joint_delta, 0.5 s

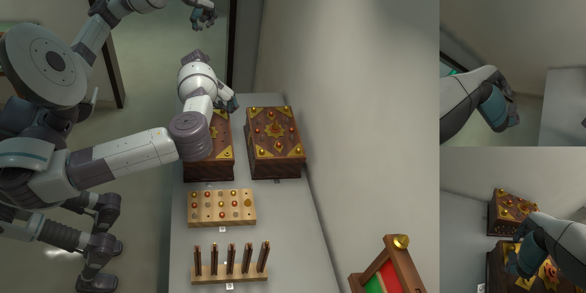R joints 136 -6 -96 87 -111 103 -59, 691 277 146, 0 0 -100, 87 -50 0, 14, tips 25 33 133, 26 83 136, 9 54 90. L joints 152 83 -84 112 70 -103 60, 622 557 375, -1 0 -100, -77 -64 1, 10, tips 24 -37 133, 26 -79 135, 9 -54 93. Torso joints 290. Base. Camera 587 -807 1130, 6 66 -74, 100 -6 2

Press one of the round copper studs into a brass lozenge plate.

R515512512510511509493499t500500500i499501500m500500503 L500500500501500499500501t500501500i500500500m500500500 B500500500
